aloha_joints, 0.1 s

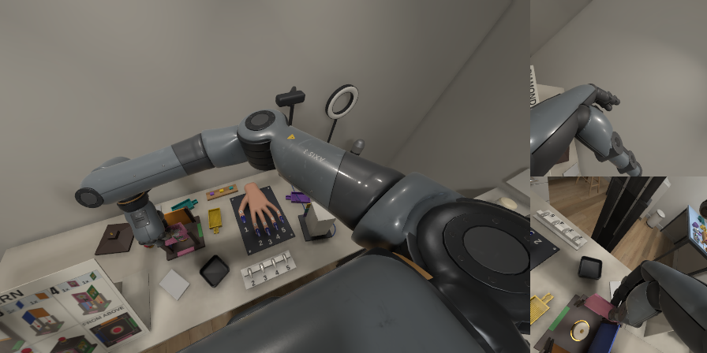R joints 87 6 -85 71 112 -82 -102, 442 155 988, 22 -1 -97, -97 2 -22, 0, tips 15 31 125, 23 45 118, 6 46 116, -13 41 66. L joints -41 23 59 136 -88 42 -107, 370 432 1306, 84 -53 5, -53 -81 25, 96, tips 17 13 122, 29 -106 123, 6 -107 125, -18 -107 121. Torso joints 776. Base. Head -23 51. Camera 120 -30 1525, 58 -25 -78, -40 -92 0
[-0.712, 0.398, 1.028, 2.376, -1.542, 0.741, -1.872, 1.00, 0.017, 0.013, 0.122, 0.029, -0.106, 0.123, 0.006, -0.107, 0.125, -0.018, -0.107, 0.121, 1.515, 0.104, -1.480, 1.238, 1.949, -1.428, -1.774, 0.00, 0.015, 0.031, 0.125, 0.023, 0.045, 0.118, 0.006, 0.046, 0.116, -0.013, 0.041, 0.066, 0.776, 0.000, 0.000, 0.000, -0.410, 0.889]

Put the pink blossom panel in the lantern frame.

[-0.712, 0.392, 1.023, 2.375, -1.541, 0.740, -1.882, 1.00, 0.017, 0.013, 0.122, 0.029, -0.106, 0.124, 0.006, -0.107, 0.125, -0.018, -0.107, 0.121, 1.476, 0.063, -1.528, 1.182, 1.930, -1.386, -1.809, 0.00, 0.016, 0.048, 0.121, 0.023, 0.036, 0.113, 0.006, 0.039, 0.112, -0.013, 0.041, 0.067, 0.778, 0.000, 0.000, 0.000, -0.409, 0.889]
